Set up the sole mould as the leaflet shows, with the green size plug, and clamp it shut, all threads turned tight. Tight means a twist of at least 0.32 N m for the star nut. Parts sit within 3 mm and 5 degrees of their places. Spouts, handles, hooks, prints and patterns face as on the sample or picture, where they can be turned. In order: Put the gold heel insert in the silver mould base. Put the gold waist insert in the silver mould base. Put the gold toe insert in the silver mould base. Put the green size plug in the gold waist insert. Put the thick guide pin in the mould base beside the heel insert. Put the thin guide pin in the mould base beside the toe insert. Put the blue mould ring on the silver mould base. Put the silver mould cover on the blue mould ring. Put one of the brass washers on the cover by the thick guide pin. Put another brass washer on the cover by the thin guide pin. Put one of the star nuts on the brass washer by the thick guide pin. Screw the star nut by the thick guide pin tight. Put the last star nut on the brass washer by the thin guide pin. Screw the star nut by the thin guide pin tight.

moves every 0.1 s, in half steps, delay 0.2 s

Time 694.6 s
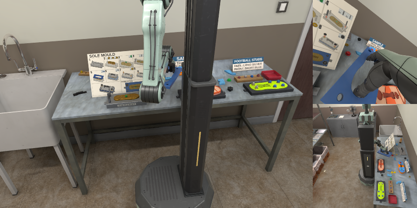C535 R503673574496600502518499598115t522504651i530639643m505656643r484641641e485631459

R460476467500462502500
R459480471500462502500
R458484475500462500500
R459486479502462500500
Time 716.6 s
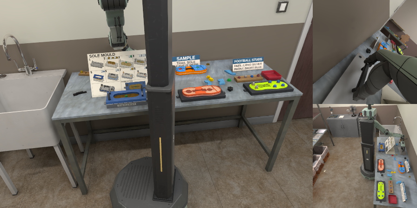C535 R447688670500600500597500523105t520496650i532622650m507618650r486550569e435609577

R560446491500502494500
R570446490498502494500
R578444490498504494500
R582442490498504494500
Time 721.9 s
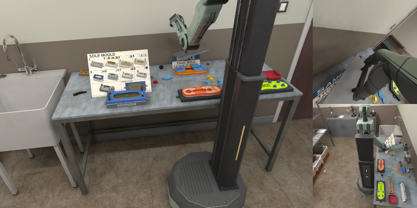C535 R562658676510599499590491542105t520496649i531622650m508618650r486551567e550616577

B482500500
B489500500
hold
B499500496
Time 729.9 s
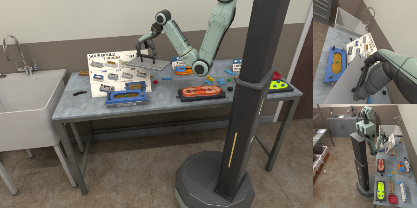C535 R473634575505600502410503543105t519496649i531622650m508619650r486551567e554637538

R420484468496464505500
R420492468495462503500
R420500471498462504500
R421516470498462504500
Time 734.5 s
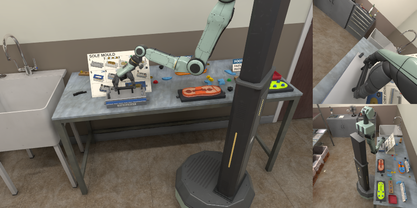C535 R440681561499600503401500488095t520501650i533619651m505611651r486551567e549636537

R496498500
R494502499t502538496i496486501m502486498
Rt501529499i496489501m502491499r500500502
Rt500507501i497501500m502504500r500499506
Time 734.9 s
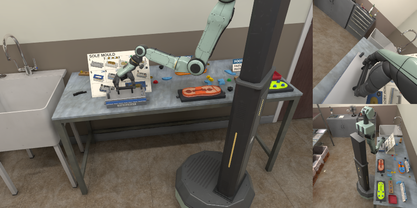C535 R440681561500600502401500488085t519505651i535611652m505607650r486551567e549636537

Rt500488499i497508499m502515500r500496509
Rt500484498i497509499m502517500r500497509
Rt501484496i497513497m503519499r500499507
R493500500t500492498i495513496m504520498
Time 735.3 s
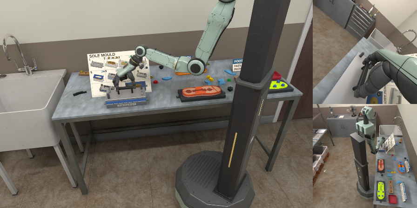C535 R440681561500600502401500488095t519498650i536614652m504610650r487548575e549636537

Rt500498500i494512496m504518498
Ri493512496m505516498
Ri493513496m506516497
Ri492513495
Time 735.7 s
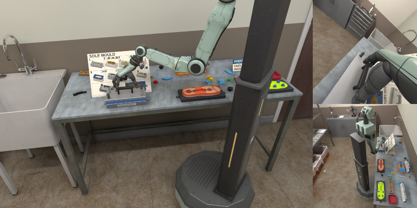C535 R441681561500600503401500488114t519487647i535619651m504620651r486548580e549636537

R488496500i491513495m507515496
R488494500i490512495m508515496
R487482501i489512495m509515496
R487468501i489512495
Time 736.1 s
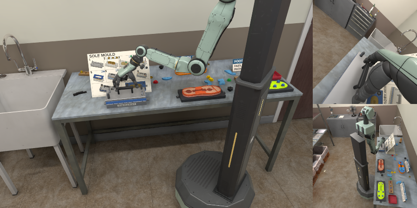C535 R441681561500600503401500488115t519488648i534622650m504623650r486548580e550636537

R484460501i488511495m510513496
R483458499m511513496
R485464498i487510495
Rm512512496
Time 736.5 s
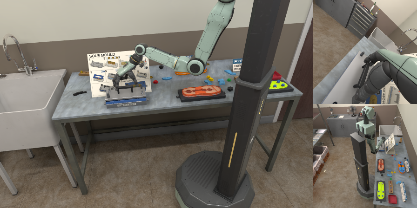C535 R442679561503600503401504488115t519488648i533624650m504625650r486548580e548636538

Ri486510495m513512496
hold
Ri485510495m514512497
hold
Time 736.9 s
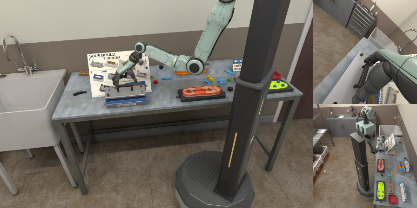C535 R441676561503600503401503488115t519488648i533624650m504624650r486548580e548636538

Ri484510495m515512497
R487490501m516511497
R488494500i483510495
R491500501m517511497
R494506502i482509495m518510497
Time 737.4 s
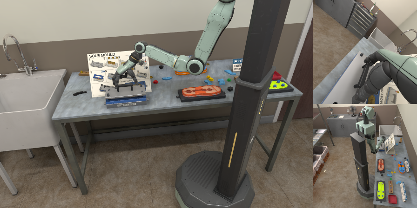C535 R442677561502600503401503488115t519488648i533625649m504625650r486548580e548636538

R494512502i482507495
R494512502i481506496m519506497
R493510500i480504496
R494510499i480503496m520504497
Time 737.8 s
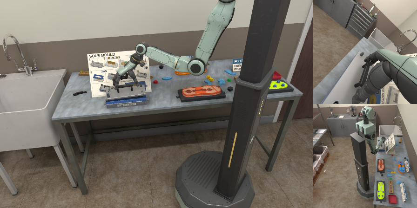C535 R442680561501600503401502488115t519488648i533628648m504629649r486548580e550636537

R494510502m520503498
R494512502i479502497m521502499
R494512502i478498499m521501499
Ri478496499m521500499
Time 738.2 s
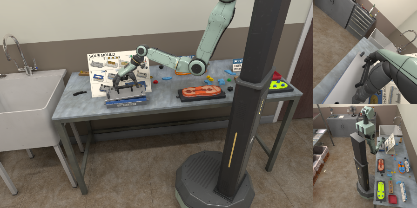C535 R442681561499600503401499488115t519488648i534627648m505629648r486548580e551636537

Ri478496499m522499499
R494510502i478495499m522499499
Ri478493500
Ri479492500m522500499
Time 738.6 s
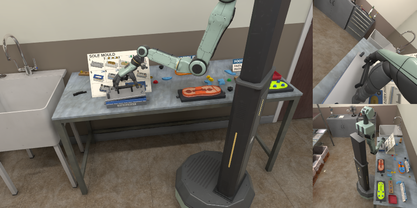C535 R442681561498600502401498488115t519488648i534625649m505626649r486548580e551637537

Ri479492500
R497504502i479491500m522501499
R501506502i479490500
R503506501i479490500
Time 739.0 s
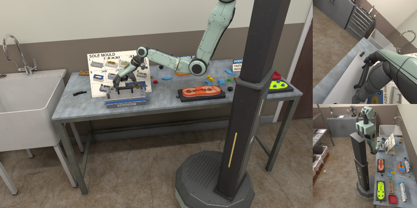C535 R441682561498600503401498488115t519488648i533622650m505624650r486548580e551637537

R506506501i480488501
R506506501500500496500i480487501m522502498
R506506501i480485501
R506508501
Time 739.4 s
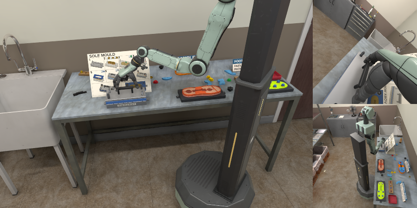C535 R442682561498600503401498488115t519488648i533623650m505625650r486548580e552637537

R506508501
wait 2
R503514501
R500518500m522500498
R496522500
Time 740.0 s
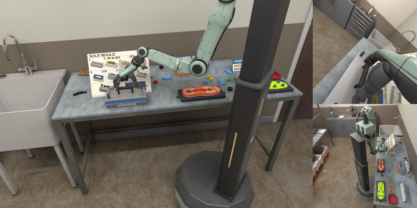C535 R442682561498600502401498488115t519488648i533622650m505625650r486548580e552637537

R490522499i480485502m522501499
R486522500i480485501
R485522498i480487501m522504499
R488524500i480490500m522507498
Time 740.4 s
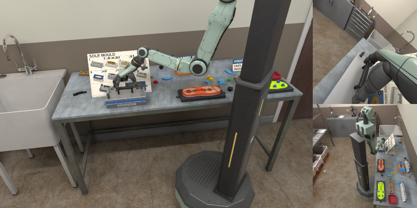C535 R441682561496600502401496488112t519488648i533618651m505620650r486548580e551636537

Rm522510497
Ri480494499m523512497
Rm523514496
R493524500i480495499m523515496
Ri480496498m524516495
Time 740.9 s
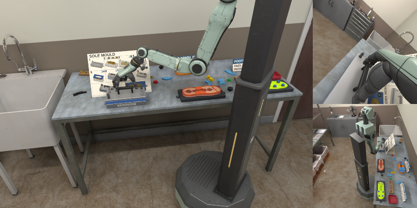C535 R440682560495600502401495488109t519488648i533615652m505617651r486548580e551636537

Rm524517495
Rt499495499i483489501m512513498
Rt499492497m500518497
hold
Rm504518497
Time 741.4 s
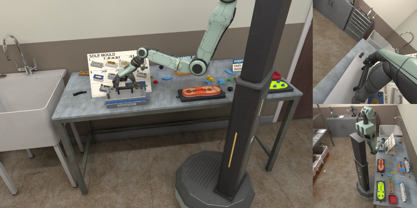C535 R440682560495600502401495488114t519484646i532615652m503618651r486548580e551636537

Rm509518497
Rm508518497
Rm508518497
hold
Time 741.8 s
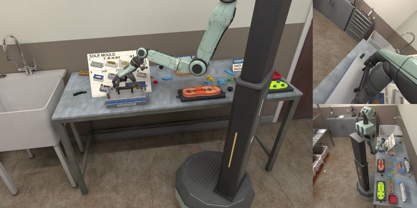C535 R440682559495600502401495487115t518480645i528614652m499617650r486548580e551636537

hold
hold
Ri501513496m502518497
Ri502517495m501518497
Ri502517494m502518497
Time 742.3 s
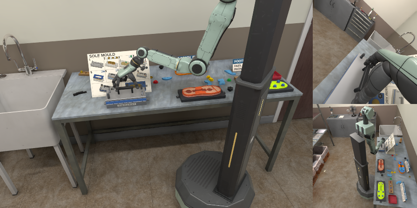C535 R440682559495600502401496487115t518480645i528614652m499617650r486548580e551636537

Ri501517493m498517494
Ri499512495m498512497
Ri499507497m501509498
Ri499505497m504505500
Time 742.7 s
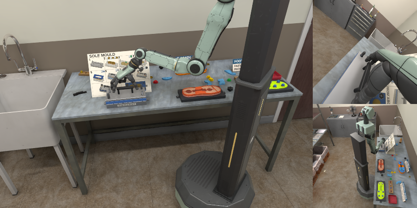C535 R438685561499600502401499488115t518480645i531635645m499643645r486548580e549636538

Rm505506499
Rm504506499
hold
Ri500504498
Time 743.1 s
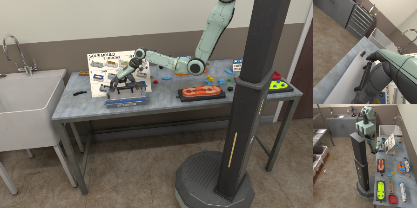C535 R439685560500600502401500488115t519480645i530639643m503652644r486548580e549636538

hold
hold
hold
R500502500
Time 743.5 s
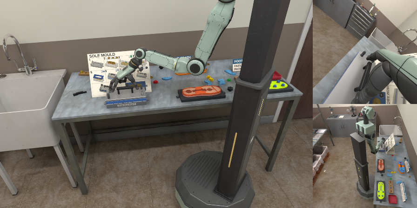C535 R439685560500600502401500488115t518479645i530642642m505655643r486548580e549636537

R500504500
hold
hold
hold
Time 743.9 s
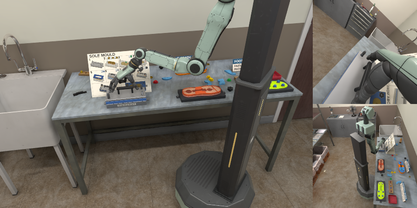C535 R439686560500600502401500488115t518480645i530643641m505655643r486548580e549636537

R500492500
R500482500
R500472500
R500464500
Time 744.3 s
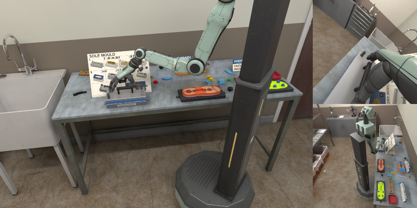C535 R439684560500600502401500488115t518480645i530643641m505655643r486548580e549636538

R500462500
R500464500
R500472500
R500480500
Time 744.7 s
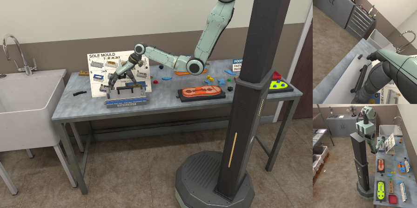C535 R439676560500600502401500488115t518480645i530643641m505655643r486548580e548635538

R500492500
hold
R500500500
hold
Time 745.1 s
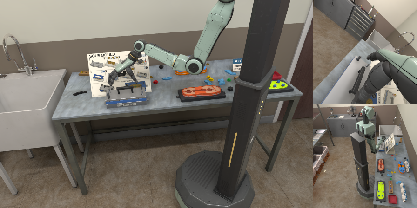C535 R439673560500600502401500488115t518480645i530643641m505655643r486548580e547635538

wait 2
Ri499499500m501499500
Rt500502501i496495503m500477506
Rt501504502i494489505m500427496
Rt501506502i492486506m502410466
Rt501505502i494488505m503432444
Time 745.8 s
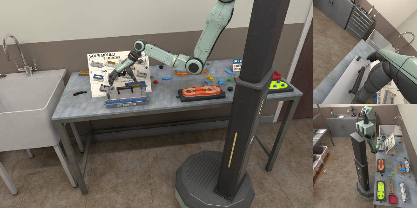C535 R439673560500600502401500488115t519482646i526637644m505621649r486548580e547635538

Rm503471457
Rm501493482
Rm500498492
hold
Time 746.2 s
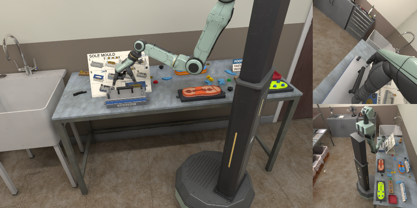C535 R439673560500600502401500488083t520487647i520625648m508553595r486548580e547635538

R505496504t500503501i500491502
R514492510501502502500t500507501i500488501
R530490521499502503500t500510501i500487501
R551492536498502504500t500510500i500489500
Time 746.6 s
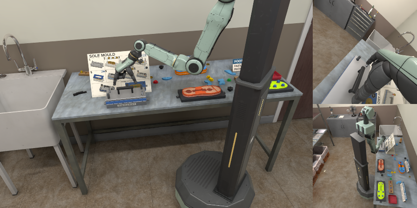C535 R440672561499600503401499489075t520490648i520617650m508552590r486548580e548636538

R567492550499504506500t500510500i500490500
R580494558500504507500t500510500i500489496
R586496564500504507500t500510500i500490490
R587496563502506506500t500510496i501490485
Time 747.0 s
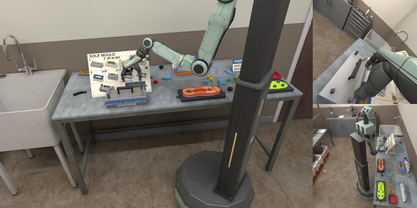C535 R454670572494600502401495491054t520504649i520602649m508552590r486548580e559638537

R587496563502506506500t500511489i502491485
R586498564502504506500t501510484i502491491
R584500565500504507500t502509484i501497496
R585500567499504506500t501508490i500497499
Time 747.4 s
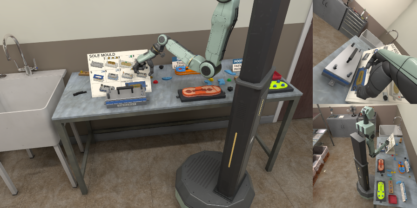C535 R473669586488599503401488495033t521518638i522588631m508552590r486548580e569640534

R581504572500504504500t501504496
R574508576502506503500t500502499
R564518582500506500500
R548528590499506498500t500502500
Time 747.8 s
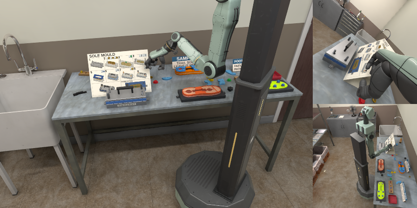C535 R491670601483598503401483498024t522525629i522585630m508552590r486548580e573640533

R524538594t500502499i500498499m500500499r500500499
R499550591498504494500t500501500i500500501r501500500
R474558583498504489500t500501500i500501500r500500501
R454560572500504488500i500501500r500500501
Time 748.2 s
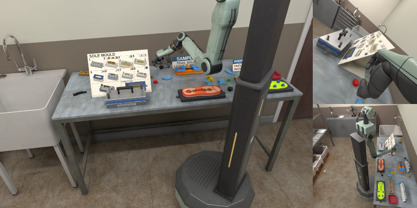C535 R497678621484599502401484502022t522527628i523584630m508552589r487548579e569638545

R445558563500504488500
R446556556501502490500
R448552552501502490500
R454548546500502493500
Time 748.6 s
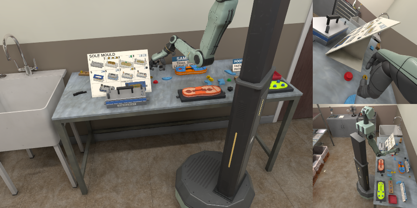C535 R487691635493600500400493504022t522528629i523585630m508552589r487548580e559633562

R458546541500502493500
R471540528
R483530514
R490518504502500499500
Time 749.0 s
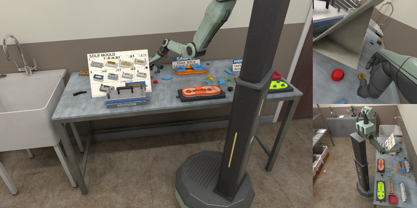C535 R479702644498600499400498505022t522528629i523585630m508552589r487548580e551625575

hold
hold
hold
R500506500
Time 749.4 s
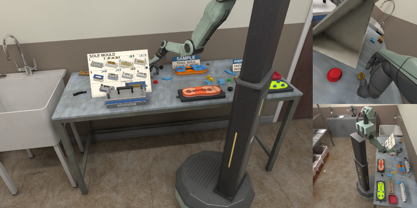C535 R478704645499600500400499505022t522528629i523585630m508552589r487548580e549623576

R500514500
R499522498
R499526498
R499522498
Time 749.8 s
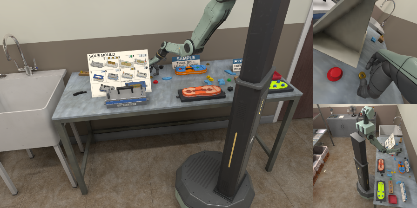C535 R477707645499600500400499505022t522528629i523585630m508552589r487548580e549623577

R500516500
R500508500
Ri500500501
hold
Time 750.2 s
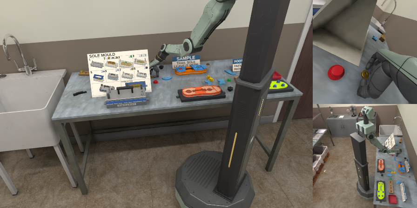C535 R477710644499600500400499505022t522528628i523585630m508552589r487548580e548621579

hold
Rt500503500i500497500
Rt500505500i500496500
hold
Ri500496501
Ri500496501
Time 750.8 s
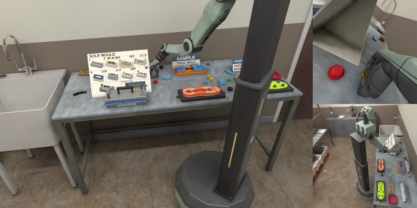C535 R477710644498600500400498505017t522531628i523582630m508552589r487548580e548622578

Rt500502501i500496501
Rt500502500i500495500
Rt500503500
Rt500500499i500499499r500500499
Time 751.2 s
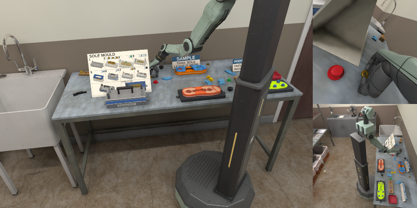C535 R477710645498600500400498505012t522534629i523577630m508552589r487548580e548622579

Rt500502499i500498499m500500499r500500498
Rt501504498i501496498m500500496r500500496
Ri501495499
Rt501505499i501494499m500500496r500500496
Rm501500496r500500497
Rr500500497
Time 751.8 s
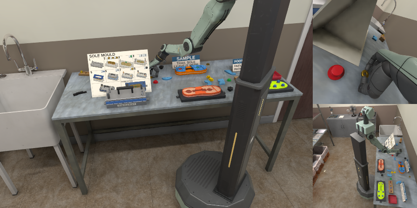C535 R477710645498600500400498505011t523535628i524577630m508552585r487548576e548622578

Rt500505498m500500496r500500497
Rm500500496r500501497
R502496499
R502480499m500501497r500501497
